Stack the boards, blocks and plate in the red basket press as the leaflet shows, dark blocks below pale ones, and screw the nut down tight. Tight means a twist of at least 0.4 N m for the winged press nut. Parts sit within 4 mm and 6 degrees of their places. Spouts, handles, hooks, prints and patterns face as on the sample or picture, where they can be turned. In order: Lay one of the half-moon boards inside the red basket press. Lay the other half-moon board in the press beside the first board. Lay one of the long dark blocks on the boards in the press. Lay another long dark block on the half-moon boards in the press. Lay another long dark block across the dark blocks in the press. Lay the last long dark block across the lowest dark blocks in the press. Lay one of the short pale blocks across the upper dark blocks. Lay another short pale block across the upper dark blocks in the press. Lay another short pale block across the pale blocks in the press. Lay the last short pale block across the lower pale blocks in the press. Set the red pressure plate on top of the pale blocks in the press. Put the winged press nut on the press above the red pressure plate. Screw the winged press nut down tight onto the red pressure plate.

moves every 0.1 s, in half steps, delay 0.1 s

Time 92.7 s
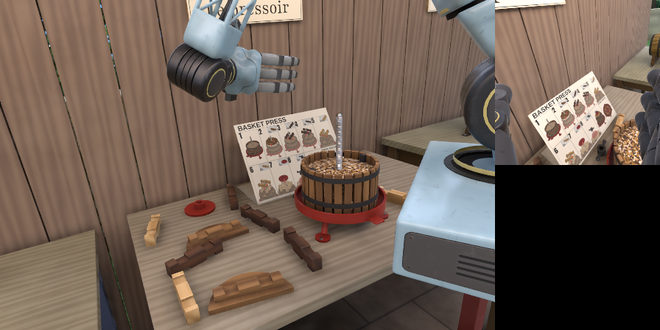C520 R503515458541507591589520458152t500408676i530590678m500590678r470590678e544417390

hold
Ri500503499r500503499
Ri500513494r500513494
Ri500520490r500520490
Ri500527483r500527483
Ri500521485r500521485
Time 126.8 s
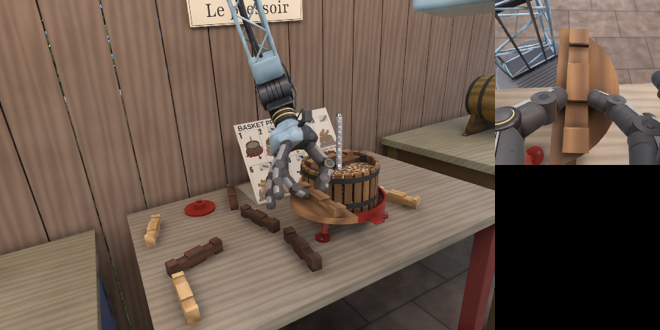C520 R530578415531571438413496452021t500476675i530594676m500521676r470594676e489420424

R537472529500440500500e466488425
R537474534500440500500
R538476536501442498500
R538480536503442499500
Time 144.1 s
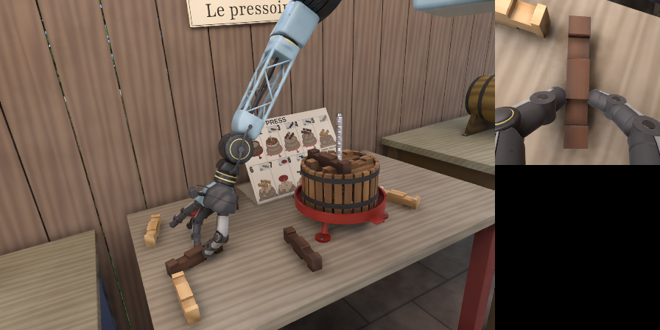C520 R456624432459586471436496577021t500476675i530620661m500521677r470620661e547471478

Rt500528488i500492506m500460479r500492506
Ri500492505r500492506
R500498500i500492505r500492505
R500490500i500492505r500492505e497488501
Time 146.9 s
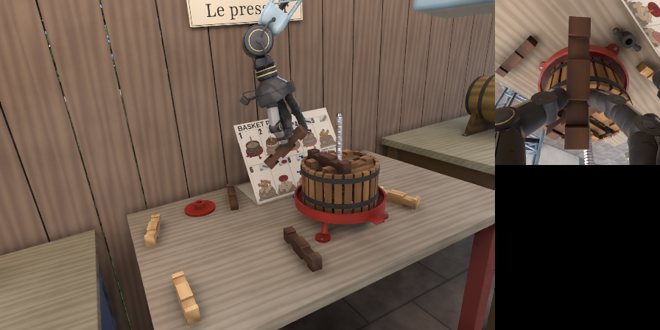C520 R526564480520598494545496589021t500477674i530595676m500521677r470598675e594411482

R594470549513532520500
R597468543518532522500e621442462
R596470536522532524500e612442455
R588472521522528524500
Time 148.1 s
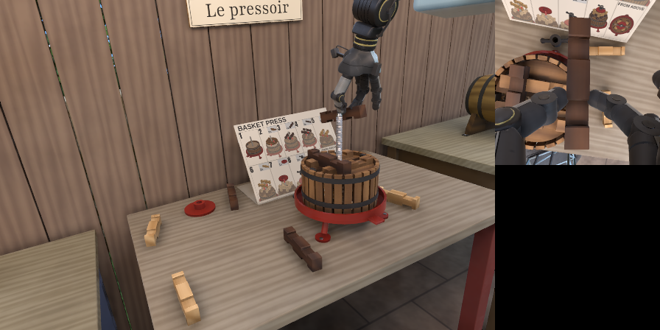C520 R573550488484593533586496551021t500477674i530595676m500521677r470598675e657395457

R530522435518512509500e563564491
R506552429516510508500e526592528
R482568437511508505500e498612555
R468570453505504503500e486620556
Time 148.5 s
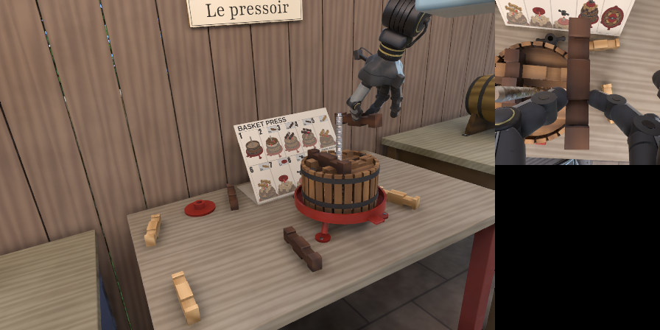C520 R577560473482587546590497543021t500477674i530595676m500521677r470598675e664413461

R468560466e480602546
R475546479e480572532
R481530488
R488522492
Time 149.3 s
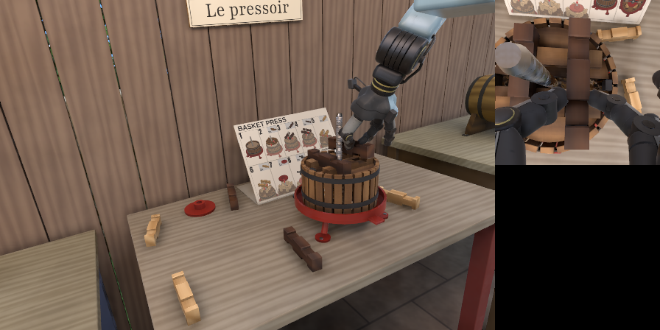C520 R570572467482587547591496542021t500477674i530595676m500521677r470598675e660433469

R500500500
R502508501504502500500
R500514500508502502500
R500516500508502502500
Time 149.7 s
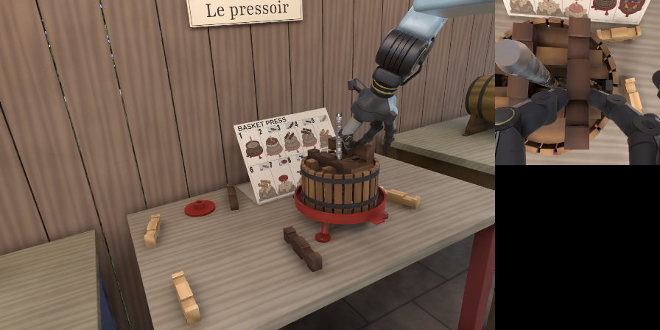C520 R570573467482585549591496541021t500477674i530595676m500521677r470598675e661437469

R501516498
R501518498
R498518499
R500514500
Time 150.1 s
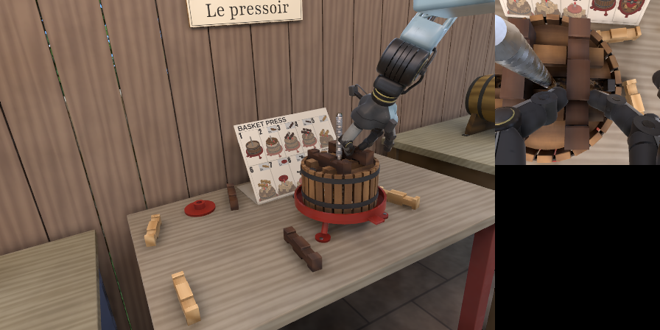C520 R570578467482584551591495541021t500477674i530595676m500521677r470598675e661442470

R500512500t500520492m500468485
Rt500507498m500488497
Rt500499500m500500501
R500496500m500500499
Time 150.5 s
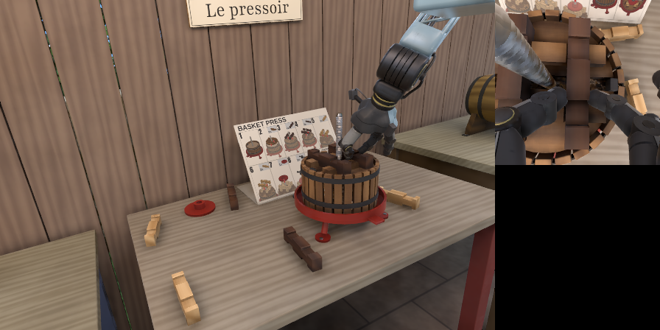C520 R570579467482584551591495541023t500476675i530595676m500522678r470598675e661444470

R500496500m500500499
Rt500500499m500500499
R500498500t500498500m500502500
Rt500496500m500503500
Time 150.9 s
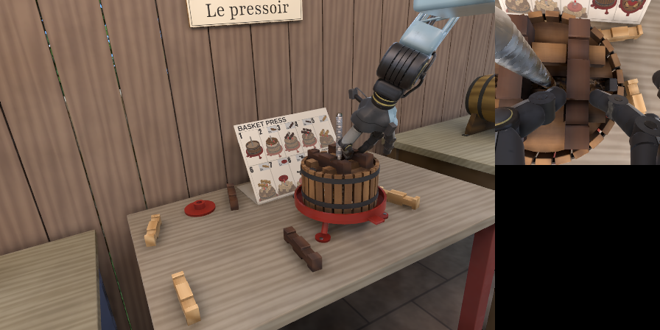C520 R570578467482584551591495541028t500474675i530595676m500525677r470598675e661443470

hold
R500498500i500507497m500502500r500506497
R501486498t500498500i500518490m500502500r500515491
R503470495498498499500t500497501i500520488m500503501r500520487e509470491
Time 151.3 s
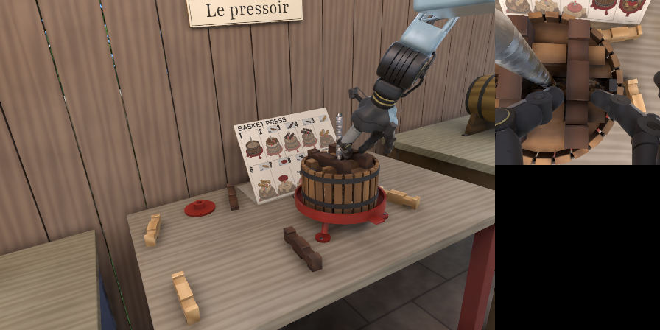C520 R571577467482584551591495541033t500471675i530603672m500527677r470604672e661442470

R504450493491486496500t500495501i500518488m500505501r500517487e526432475
R505436494482472491500i500512491r500511491e528388462
R504432496478464489500i500508493r500507494e509368460
R502440496478462487500t500498500i500505496e487368467
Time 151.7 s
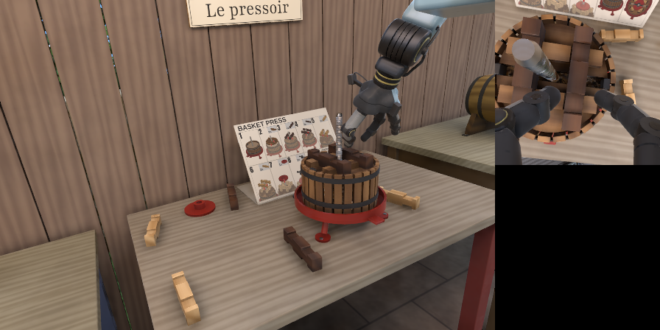C520 R572563465479591536581495559042t500466676i530622659m500532678r470623659e665422463

R500446496478460485500m500501500e463372475
R499450497479460483500r500501499e439376483
R497454496480462481500r500501499e418380491
R495458497483462480500e406390492
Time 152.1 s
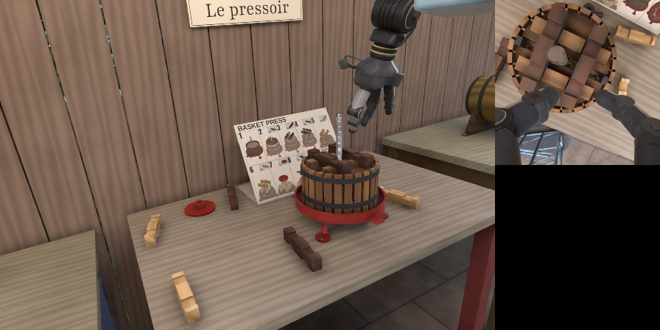C520 R572555464483597520563495578043t500465676i530624657m500532678r470624657e654397459

R493458496485464481500e402400492
R494460495486464482500i500500499e385402488
R491460496487464480500e371406485
R486462493490464479500i500501499
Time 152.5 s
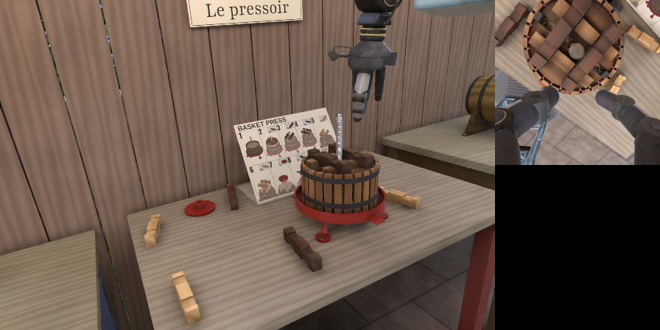C520 R570545463495600506536496593044t500465676i530624657m500532678r470624657e632376457

R483462489491464478500
R478462485493460474500e396452484
R468464480494454471500
R453478472497448470500
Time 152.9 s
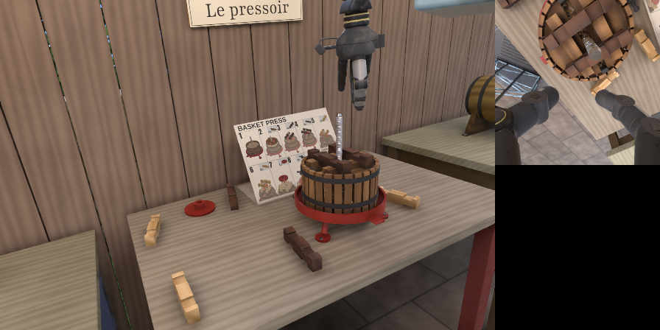C520 R565537459513599503505496600044t500465676i530625657m500532678r470624657e610366453

R448494470499446470500
R449510468501448471500
R450520471503450475500
R452526470506452479500
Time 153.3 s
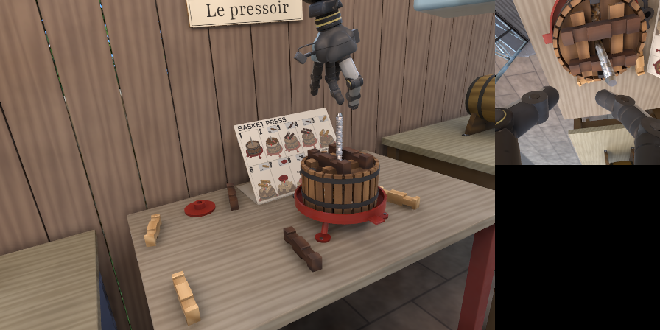C520 R555539453527596511471497596044t500465676i530625657m500532678r470624657e588370459

R454530471508452479500e387552525
R455536469510450480500e384560523
R455542469511446483500e378566516
R454546466512444486500e375572510
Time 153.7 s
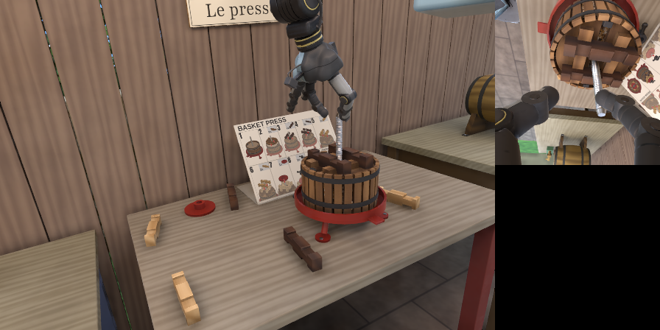C520 R545547447533590529437498578044t500465676i530625657m500532678r470625657e563382463

R455550464512442488500e376580503
R458554464511442492500e381586497
R460556464510442494500e390590492
R464558464509442495500e397594487
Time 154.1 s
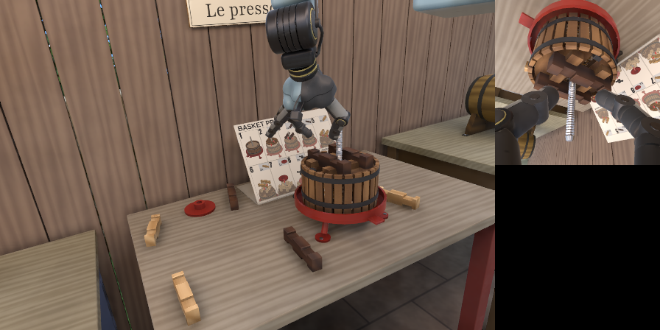C520 R535560439520584550408499539044t500465676i530625657m500532678r470625657e537400463

R468562462508442497500e405598484
R470566461505440498500e413600482
R475570461503440499500e423602480
R480574459502442501500e429608476
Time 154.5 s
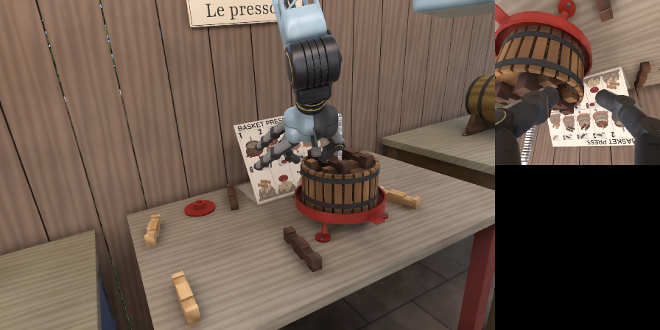C520 R528572432500582557400500501044t500465676i530625657m500532678r470625657e518422459

R485582454500446500500e437618473
R488590452500456500500e442622469
R493596452500470500500e452626470
R496596454500484500500e466624470
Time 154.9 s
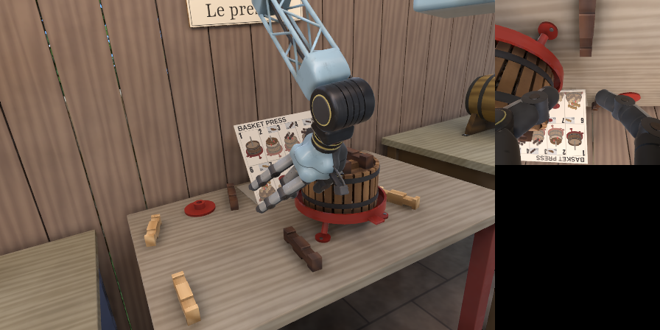C520 R525591421482582555405500469044t500465676i530625657m500532678r470625657e506448452

R501594462e478612473
R502582474e489590481
R499556488e497554492
R499532497
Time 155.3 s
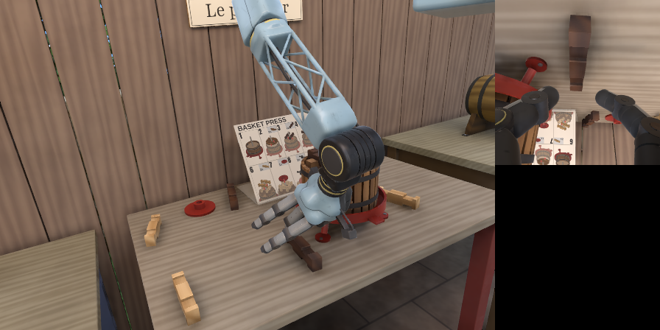C520 R525608416481581555406500467044t500465676i530625657m500532678r470625657e502467448

R502514501
hold
hold
R497516510
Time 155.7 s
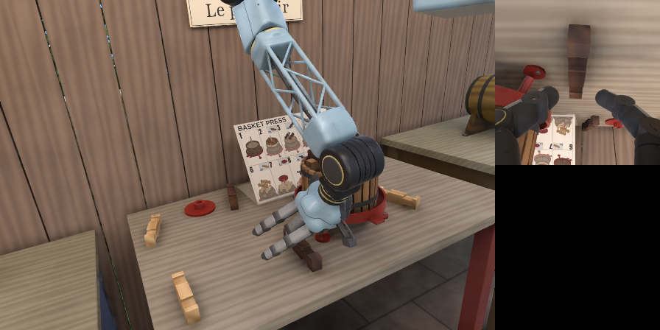C520 R525610416481582555406500467044t500465676i530625657m500532678r470625657e502469447

R493536519
R493546519498500499500e511524505
R495544515e513526506
R497538510
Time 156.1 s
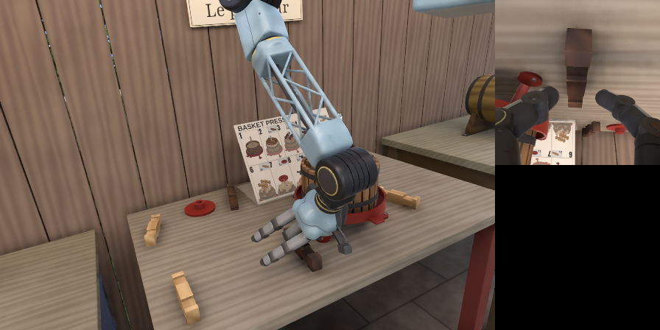C520 R523620420481582554406500467044t500465676i530625657m500532678r470625657e504473448

R499530506t500502500m500498500
R498520504t500505500m500494500
R502514501t500508500m500491500
Rt500510500m500490500
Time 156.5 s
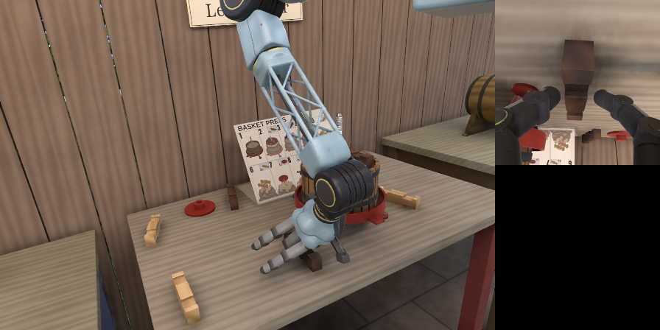C520 R523624420481582554406500467031t500471676i530625657m500526678r470625657e504477447

R500502500t500505500m500495500
Rt500505500m500496500
Rt500505499i500499501m500491497r500499501
Rt500516494i500494505m500474489r500494505
Rt500525489i500493506m500461479r500493506
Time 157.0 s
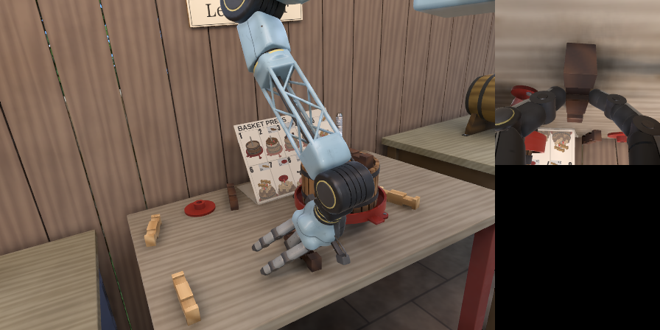C520 R523624420481582554406500467024t500475676i530624657m500522678r470624657e504477447

Ri500492506m500462480r500492506
Ri500492506m500463481r500492506
R500498500i500492506r500492506
R499488502t500524490i500492505r500492505
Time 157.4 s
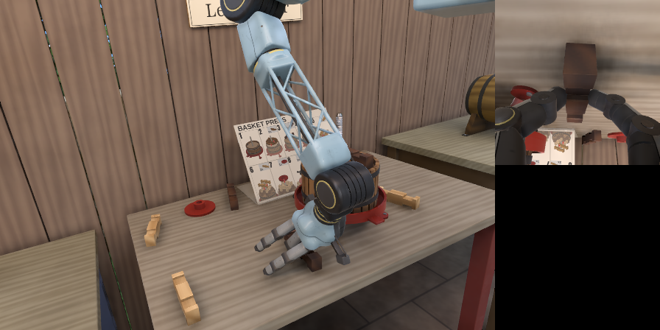C520 R523624420481582554406500467021t500476675i530614665m500521677r470614665e504477447

R498476504i500492505r500492505
R493456510i500492505r500492505e503458513
R489436517i500492505r500492505e504432520
R485416530500502500500i500492505r500492504e507406521
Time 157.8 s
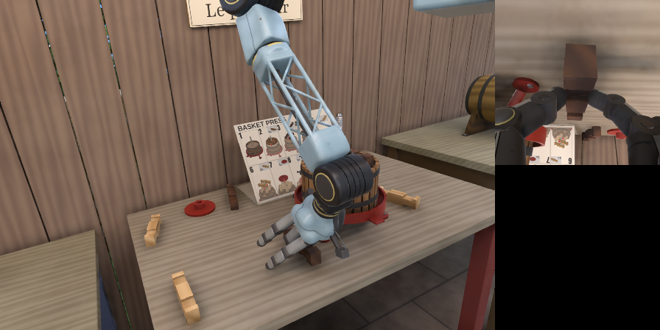C520 R522615422481582554406500467021t500476675i530603672m500521677r470603672e504468450

R483404539500508500500e514388522
R481402544502522501500m500463482r500495502
R479404548500536500500e532374525
R480404550501546498500e542376523
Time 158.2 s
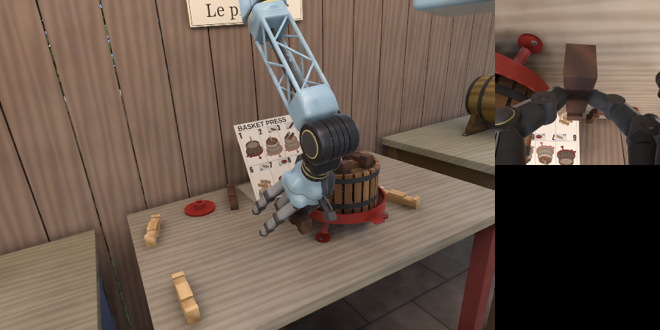C520 R519597430487582556403500478021t500476675i530598676m500521677r470597675e509442455

R482404556503554499500e548380519
R489408559502558501500
R495412564500558500500
R508418571501558498500e567398513
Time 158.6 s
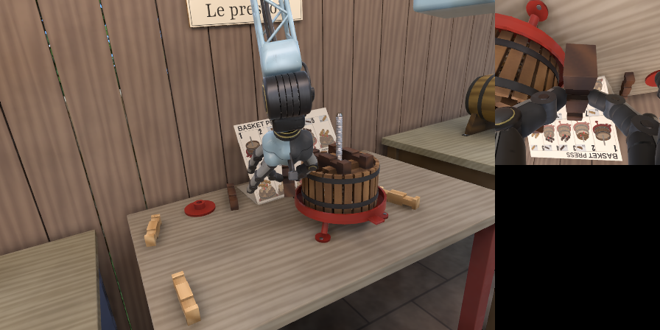C520 R516575444512582556402500522021t500476675i530598676m500521678r470596676e521416459

R521426575501558498500t500523490i500501499m500464482r500499501e574414517
R540440578500558500500e581434522
R554456580500558500500e582450527
R568474578500558500500i500498501e582472532
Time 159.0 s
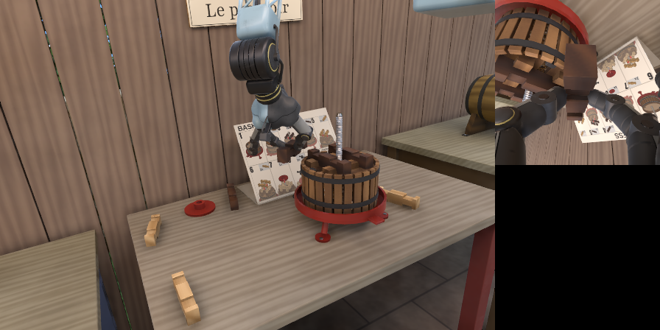C520 R523562458532582547418500557021t500476675i530598675m500521678r470595676e538401463

R575490575501556498500e579488534
R577502569501552498500
R574512559500544500500
R560522536500530500500
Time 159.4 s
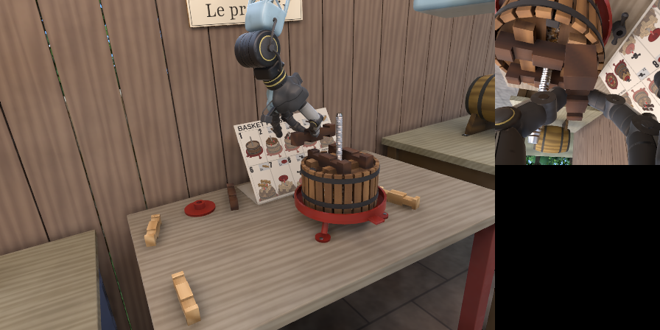C520 R541561475549582528450501586021t500476675i530596676m500521678r470595677e554400471

R543528517503518499500
R522524500503508499500
R510518494
R504508496500500500500
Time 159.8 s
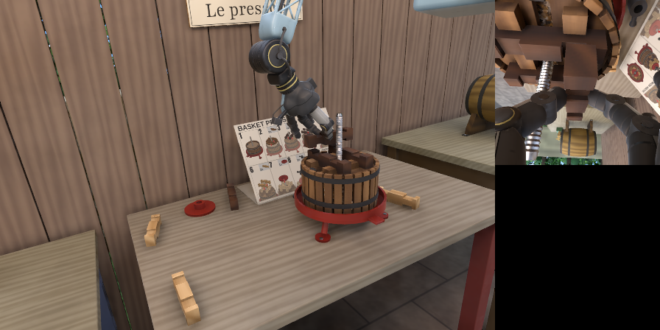C520 R548567476552582525457500590021t500476675i530596676m500521678r470595677e556404473

hold
hold
hold
R496506494504498497500
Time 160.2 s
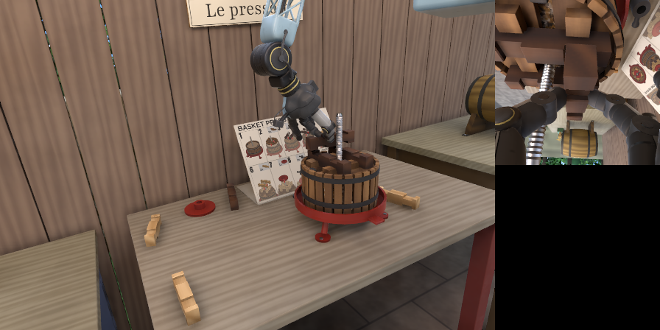C520 R548567476552582524457500590021t500476675i530596676m500521678r470595677e556404474

R492512489506494496500
R493516492504496496500
R497516496502498496500
R502518501
